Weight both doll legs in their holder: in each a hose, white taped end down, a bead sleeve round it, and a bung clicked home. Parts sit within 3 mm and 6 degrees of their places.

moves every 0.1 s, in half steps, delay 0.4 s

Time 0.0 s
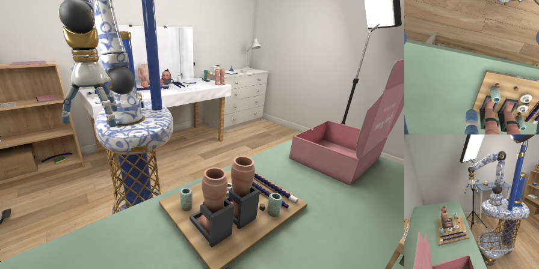C524 R424551399500600500595500531142t500418647i571541647m429541647e408455471

hold
B500503503
B500510509
B501521518
B501531527
B501538534
B500544539
B500548542
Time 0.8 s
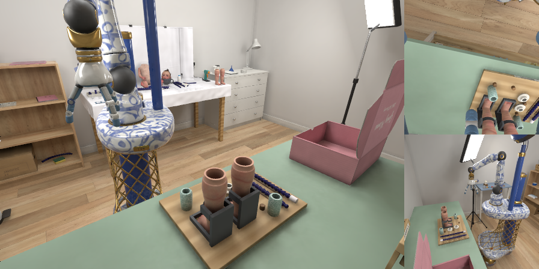C524 R432551401500600500594500534142t500418647i571541647m429541647e413455473

B500549543
B501547541
B501543538
B500537533
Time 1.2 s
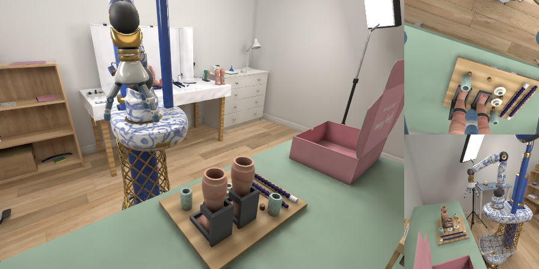C524 R457551409500600500590500544142t500418647i571541647m429541647e432455479

B500529527
B500520518
B501510509
hold
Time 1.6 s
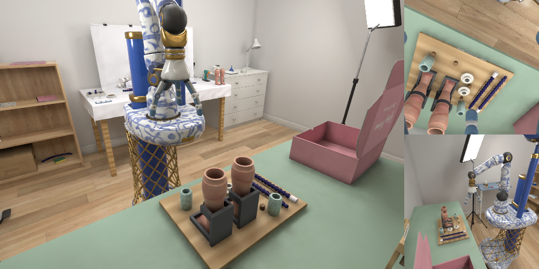C524 R486551422499600500584501555142t500418647i571541647m429541647e451455487

hold
hold
hold
hold
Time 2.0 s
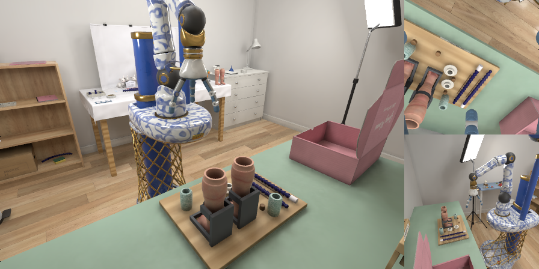C524 R491551425499600500582501557142t500418647i571541647m429541647e456455490

hold
R518516499t500504500i497498500m503498500
R536534494499502503500t500509500i492495500m508495500
R547542493500502504500t500512500i490494500m510494500
R548544494499502503500t500510500i491495500m509495500
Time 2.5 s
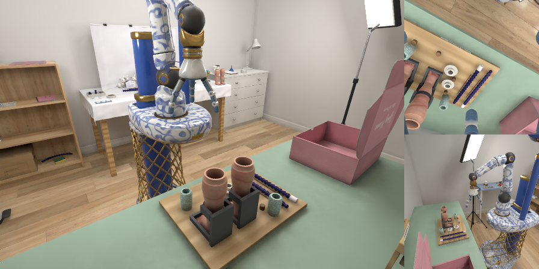C524 R491551425500600500582500557142t500418647i571541647m429541647e456455490

R546544495499502503500t500507500i491495500m509495500
R546544495499502503500t500506500i491495500m509495500
R548544494t500505500i491495500m509495500
R548544494498500501500t500506500i491495500m509495500
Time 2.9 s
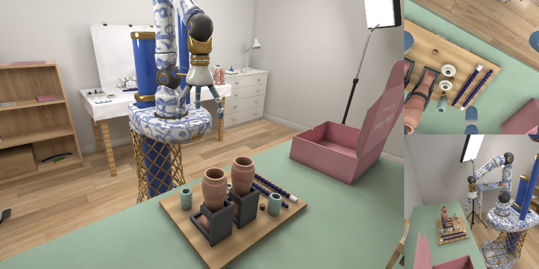C524 R499558424497600500583502556126t500429647i562535647m438535647e469455486

R547544497497500502500t500507500i491495500m509495500
R547546497t500508500i491495500m509495500
R547544497t500508500i490494500m510494500
R546544495t500508500i490494500m510494500
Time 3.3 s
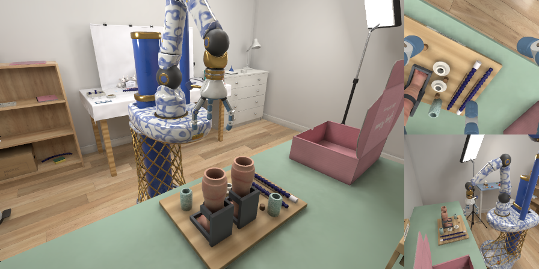C524 R509568423495600500583504555105t500437647i551530647m449530647e484458481

R546544495500498500500t500508500i490494500m510494500
R548544494t500508500i489494500m511494500
R546544495497498499500t500510500i489494500m511494500
R546544495t500512499i489493499m511494499
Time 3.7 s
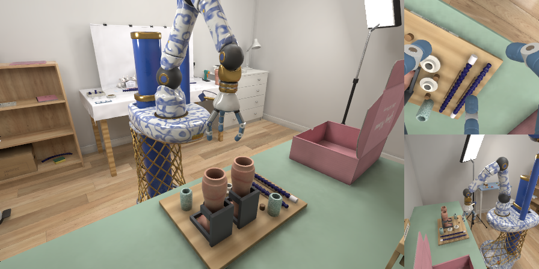C524 R520578422494600498583506555082t500446647i540523647m460523647e497463477

R547544497498498497500t500512499i495497499m505497499e547534488
R546544495t500513500i495497500m505497500
R542540496499498498500t500512500
R533534497499498498500t500501500i496498499m504497499
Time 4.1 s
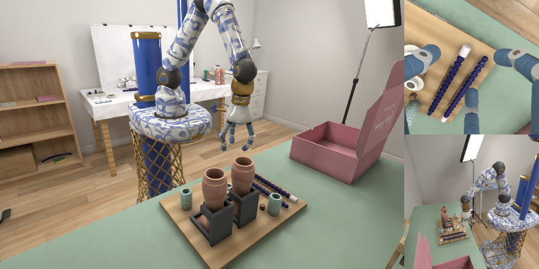C524 R530587421493600497582507556056t500457647i528516647m472516647e508470474

R520520498t500505498i490494496m510494496
Rt500501500i498499500m502499500
Rt500508498i494497498m506497498
Rt500511497i491495496m509495496
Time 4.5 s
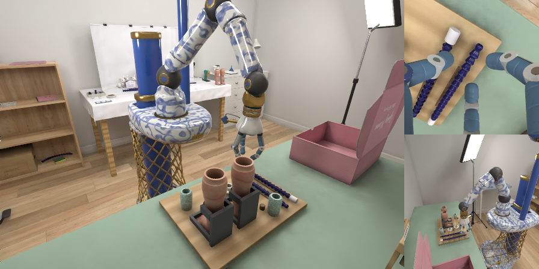C524 R541597419494600497582507557036t500472647i522512647m478513647e516477471

Rt500500501i504503501m496503501
hold
R499510498
R500530496
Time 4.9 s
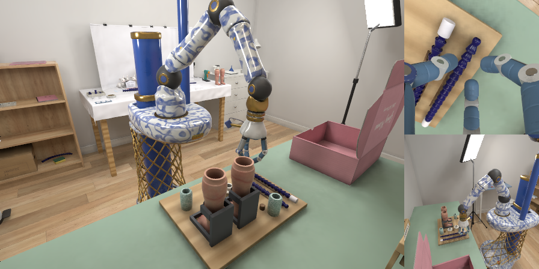C524 R541598419495600496582506558020t500479644i514508644m486508644e517478471

R501544495
R498546497
R497534499
R497516499
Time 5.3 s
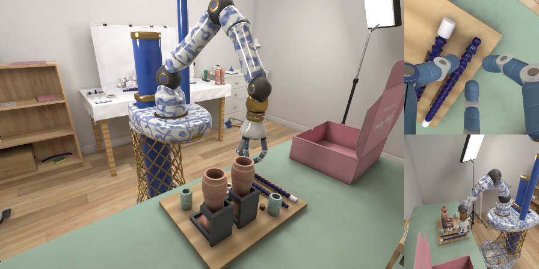C524 R541600419495600496582506558032t500475647i520512646m480512646e518479469

hold
hold
R500500500t500505501
Rt500506501
